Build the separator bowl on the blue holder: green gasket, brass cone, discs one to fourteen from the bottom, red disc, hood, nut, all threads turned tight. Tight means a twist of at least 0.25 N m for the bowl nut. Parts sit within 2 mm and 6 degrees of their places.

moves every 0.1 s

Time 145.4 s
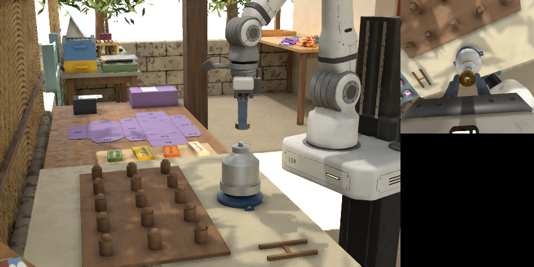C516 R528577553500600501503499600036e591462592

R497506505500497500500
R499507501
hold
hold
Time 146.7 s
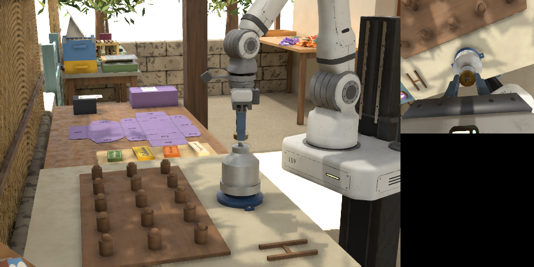C516 R528585553500600501502499600036e586462589

R500510500
R500507500
hold
hold
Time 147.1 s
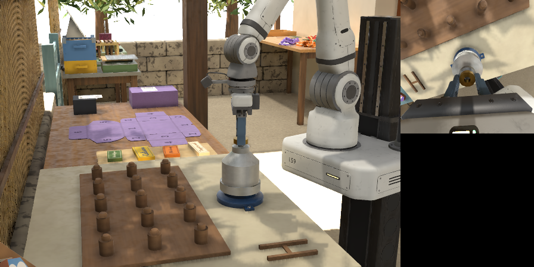C516 R528588554500600501502499600036e584463587

R500501499500522500500
R500501499500543500500
R499501499500553500500
R499501499500554500500
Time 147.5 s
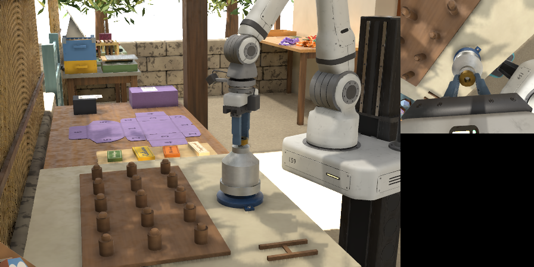C516 R528588554500600500558499582036e583463587

R499500499500554500500
R499500499501554500500
R499500499501554500500
R499500499500554500500
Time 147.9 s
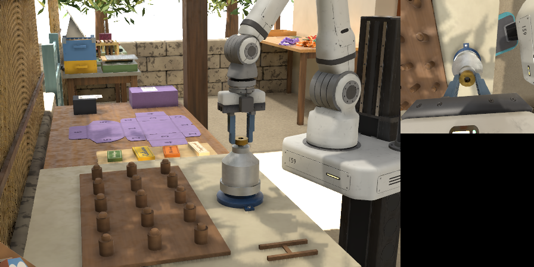C516 R528588554500600501598500518036e584463587

R499500499500554500500
R499500499500554500500
R499500499500554500500
R499500500500554500500
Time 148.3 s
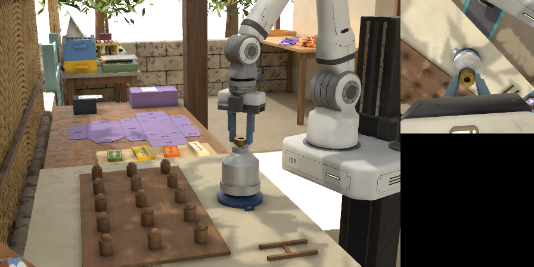C516 R528588554500600501582500443036e584463587

R498500500500554500500
R498500500500554500500
R498500500500554500500
R498500500500554500500
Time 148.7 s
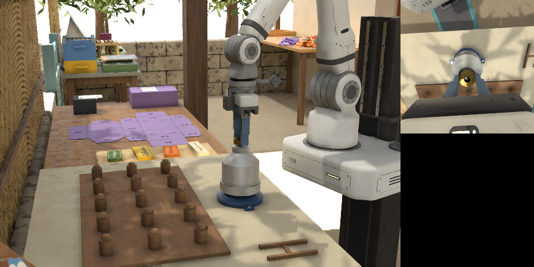C516 R528588554500600501518501402036e584463587

R499500500500554500500
R499500500500554500500
R499500500500554500500
R499500500500554500500
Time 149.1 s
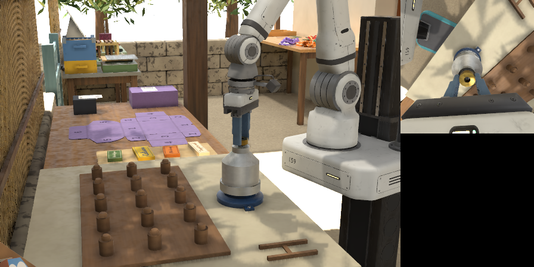C516 R528588554500600501444500417036e584463587

R499500500500554500500
R499500500500554500500
R499500500500554500500
R499500500500554500500
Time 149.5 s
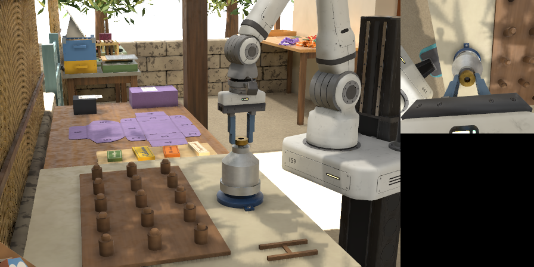C516 R528588553500600501402500481036e584463587

R499500500500554500500
R499499500500554500500
R500499500500554500500
R500499500500550500500
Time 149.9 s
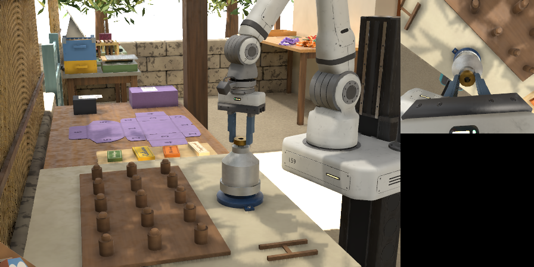C516 R528588553500600501417500556036e584463587

R500499500500532500500
hold
R500499500500502500500
hold
hold
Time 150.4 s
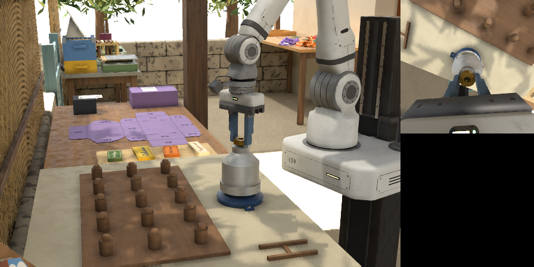C516 R528588554500600501429499571036e584463587

R500500500500500500510
hold
hold
hold
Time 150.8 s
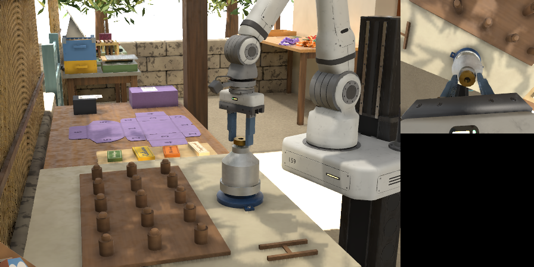C516 R528588553500600501429499571046e583463587

R500499500500496500500
R500499500500478500500
R500500500500458500500
R500500500500447500500
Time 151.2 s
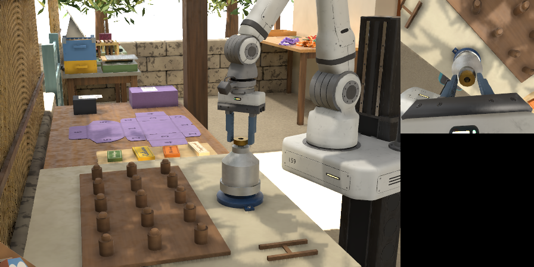C516 R528588553500600501407500537046e584463587

R500500500500445500500
R500500500500445500500
R500500501500445499500
R500500500500445499500
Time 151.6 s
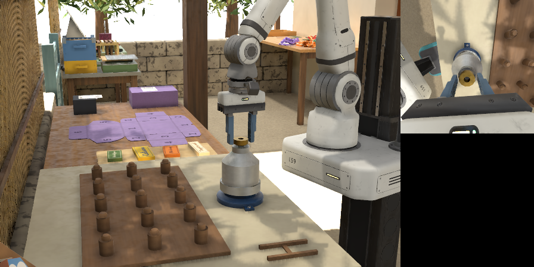C516 R528588554500600501409501458046e583463587

R500500500500445500500
R500500500500445500500
R500500500500445500500
R500500500500445500500
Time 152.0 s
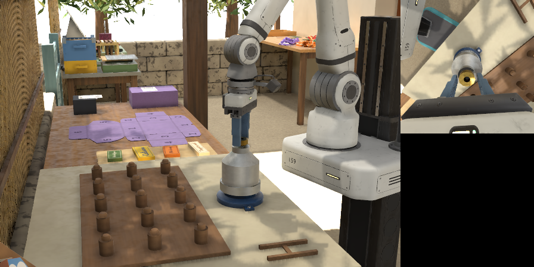C516 R528588553500600501468501405046e583463587

R500500500500445500500
R500500500500446500500
R500500500500446500500
R500500500500445500500
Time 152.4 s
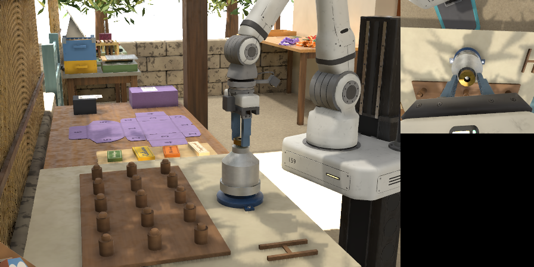C516 R528588553500600501545501411046e583463587

R500499500500445500500
R500500500500445500500
R500500500500445500500
R500500501500445499500
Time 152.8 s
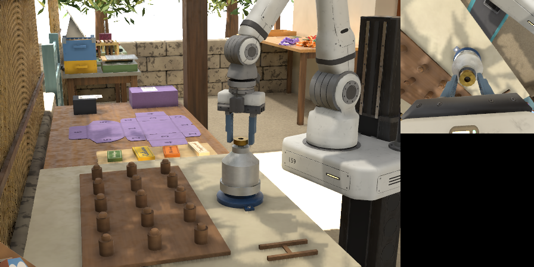C516 R528588553500600501596500471046e583463587

R500500501500445500500
R500500500500445500500
R500499500500445500500
R500500500500445500500
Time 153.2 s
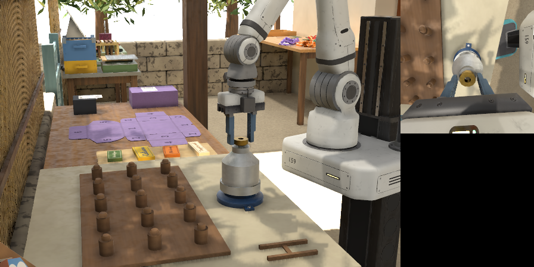C516 R528588554500600501587499549046e583463587

R500500500500445500500
R500500500500445500500
R500500500500449500500
R500500500500468500500
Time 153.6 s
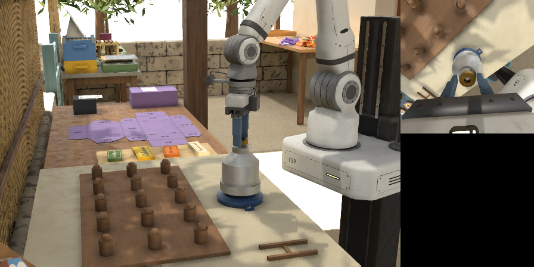C516 R528588554500600501530499595046e583463587

R500500500500488500500
hold
R500499500500500500479
hold
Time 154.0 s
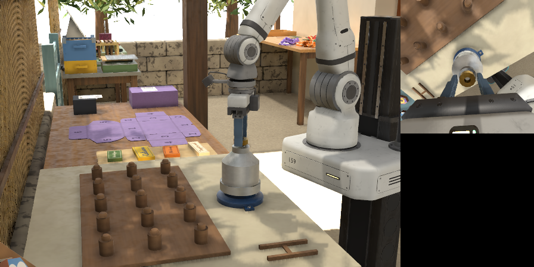C516 R528588554500600501526499597046e583463587

hold
hold
hold
hold
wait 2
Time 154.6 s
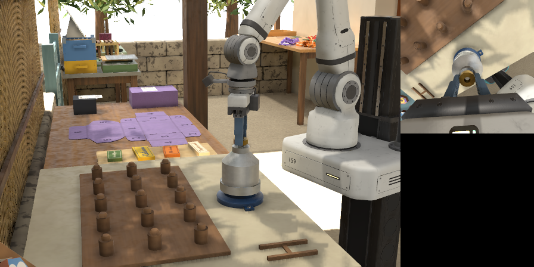C516 R528588554500600501526499597036e583463587

R500500500500523500500
R500500500500545500500
R500500500500554500500
R500500500500555500500
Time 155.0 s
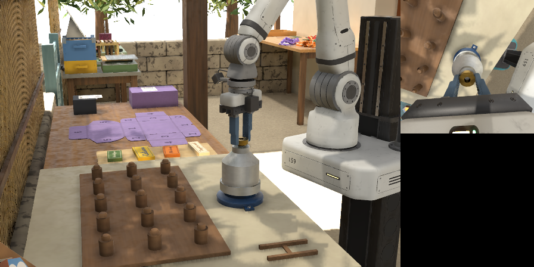C516 R528588554500600501577499564036e583463587

R500500499500555500500
R500500499500555500500
R500500499500555500500
R499500499500555500500
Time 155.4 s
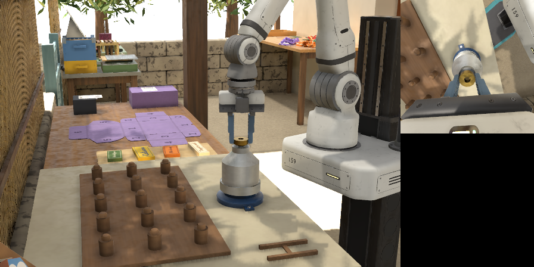C516 R528588554500600501599500489036e583463587

R499500499500555500500
R499500499500555500500
R499500499500555500500
R499500499501555500500
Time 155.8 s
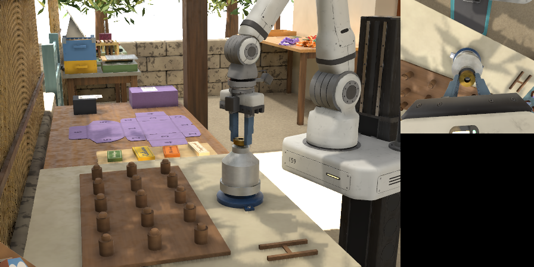C516 R528588554500600500561500420036e583463587

R499500499501555500500
R499500500500555500500
R498500500500555500500
R498500500501554500500
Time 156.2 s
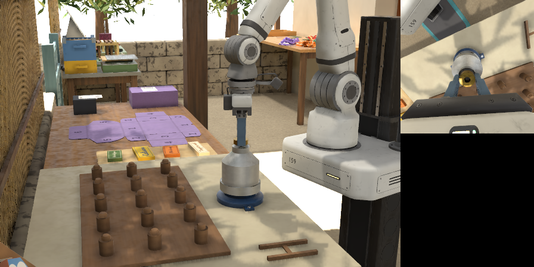C516 R528588554501600500485501401036e583463587

R498500500501554500500
R498500500501555501500
R499500500501555501500
R499500500501555500500
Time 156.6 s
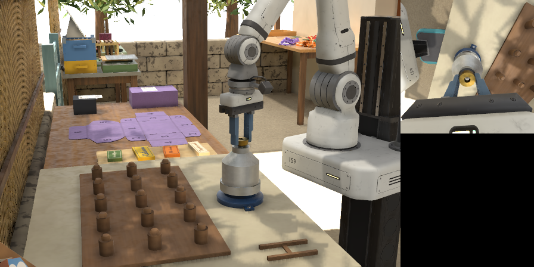C516 R528588553500600500418500442036e583463587

R499500501500555500500
R499500501501555500500
R499500501501555500500
R499500501500555500500
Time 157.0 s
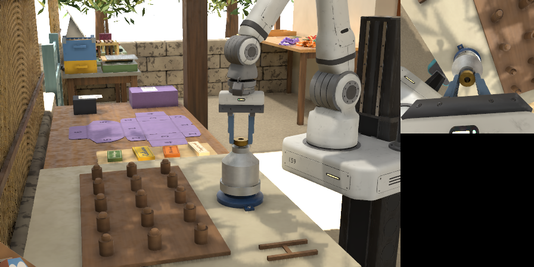C516 R528588553500600501402500519036e583463587

R499500501500555500500
R499500501500551500500
R500500501500533500500
hold
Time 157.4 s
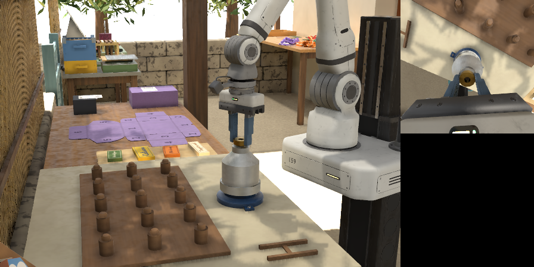C516 R528588553500600500429500570036e583463587

hold
hold
R500500501500500500510
hold
hold
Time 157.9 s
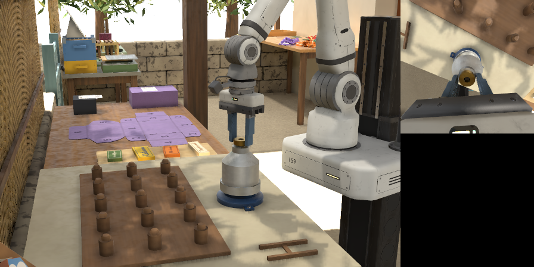C516 R528588554500600500429500571046e583463587

R500500500
R500500499500488500500
R500500500500466500500
R500500500500451500500
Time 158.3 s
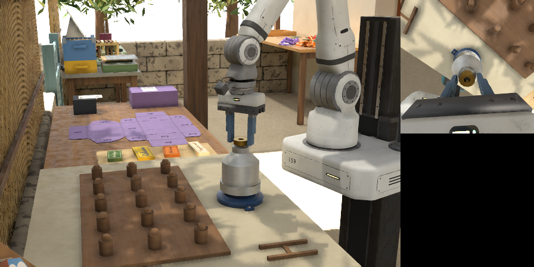C516 R528588554500600500411500545046e583463587

R500500500500446500500
R500500500500445500500
R500500500500445500500
R500500500500445500500
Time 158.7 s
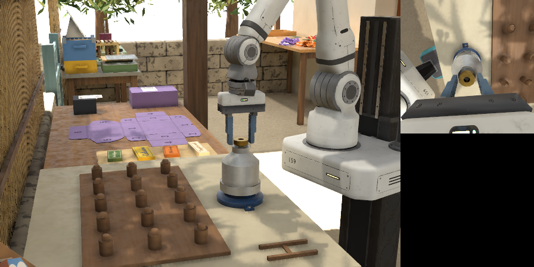C516 R528588554500600501406500467046e583463587

R500500500500445500500
R500500500500445500500
R500499500500445500500
R500499500500445500500
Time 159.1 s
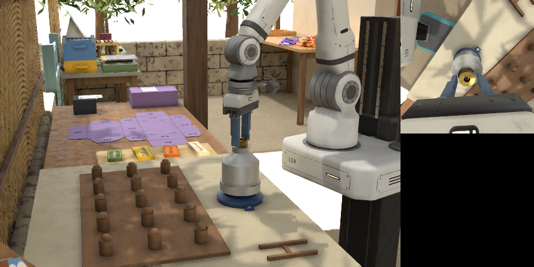C516 R528588554500600501459501409046e583463587

R500500500500445500500
R500500500500445500500
R500500500500446500500
R500500500500446500500
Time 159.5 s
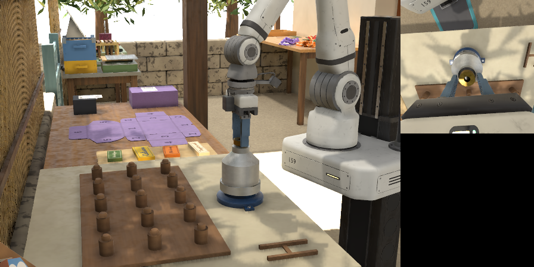C516 R528588553500600500536500407046e583463587

R500500500500445500500
R500500500500445500500
R500500500500445500500
R500500500500445500500
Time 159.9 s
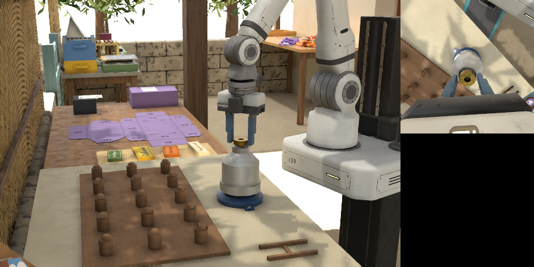C516 R528588553500600500593500462046e583463587

R500499500500445500500
R500499500500445500500
R500500500500445500500
R500500500500445500500
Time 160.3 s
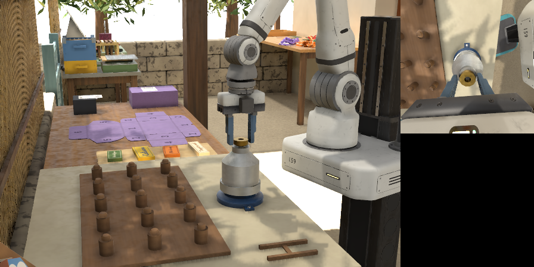C516 R528588553500600501591499541046e583463587

R500500500500445500500
R500500500500445500500
R500500500500445500500
R500500500500457500500
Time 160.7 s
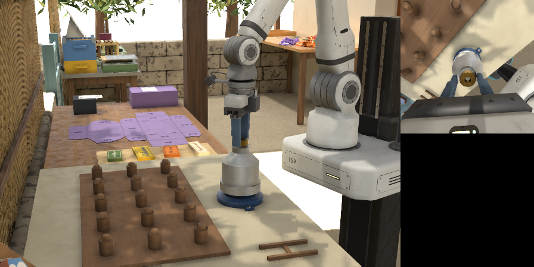C516 R528588553500600501535499594046e583463587

R500499501500479500500
hold
R500500500
R500500500499500500479
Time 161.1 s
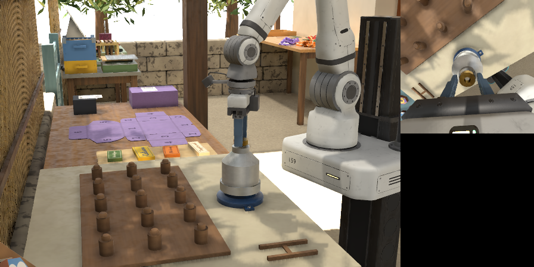C516 R528588554500600501526499597046e583463587

hold
R500500500
hold
hold
